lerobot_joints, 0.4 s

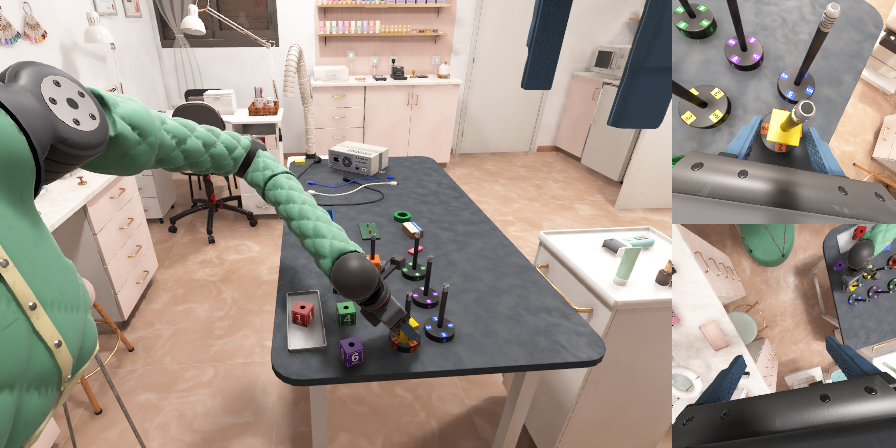R joints 115 28 -87 106 -64 98 -99, 642 19 607, 0 0 -100, 0 100 0, 110. L joints 28 68 -58 128 19 -80 -88, 612 407 55, 52 29 -80, 49 -87 0, 62. Torso joints 752. Camera 509 -239 642, -6 88 -47, 100 6 -1
{"right_j1.pos": 115.2, "right_j2.pos": 28.1, "right_j3.pos": -86.5, "right_j4.pos": 106.2, "right_j5.pos": -64.5, "right_j6.pos": 98.0, "right_j7.pos": -99.4, "right_grip.pos": 100, "left_j1.pos": 27.8, "left_j2.pos": 67.9, "left_j3.pos": -58.3, "left_j4.pos": 127.6, "left_j5.pos": 19.3, "left_j6.pos": -80.1, "left_j7.pos": -88.0, "left_grip.pos": 56, "t1.pos": 751.6}

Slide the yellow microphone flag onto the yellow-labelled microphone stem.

{"right_j1.pos": 115.2, "right_j2.pos": 28.2, "right_j3.pos": -86.5, "right_j4.pos": 106.2, "right_j5.pos": -64.4, "right_j6.pos": 98.0, "right_j7.pos": -99.4, "right_grip.pos": 100, "left_j1.pos": 27.6, "left_j2.pos": 67.3, "left_j3.pos": -58.5, "left_j4.pos": 125.7, "left_j5.pos": 18.8, "left_j6.pos": -78.7, "left_j7.pos": -88.4, "left_grip.pos": 45, "t1.pos": 751.7}
